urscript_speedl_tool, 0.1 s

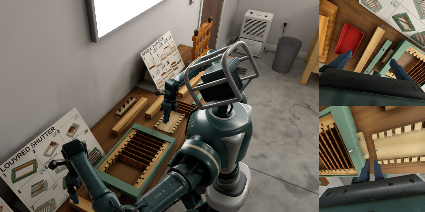R 62 985 1099, -11 97 -20, 45 23 86, 13. L -269 889 604, 0 100 1, 21 0 98, 110. Base. Camera 1075, 2 63 78, 100 -3 0

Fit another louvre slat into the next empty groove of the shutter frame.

speedl(in_tool([-0.014, 0.233, -0.045, -0.27, -0.02, 0.00]), a=5) # right
rq_move(225) # right
speedl(in_tool([0.000, 0.000, 0.000, 0.00, 0.00, 0.00]), a=5) # left
rq_move(0) # left
set_base([0.000, 0.000, 0.00])
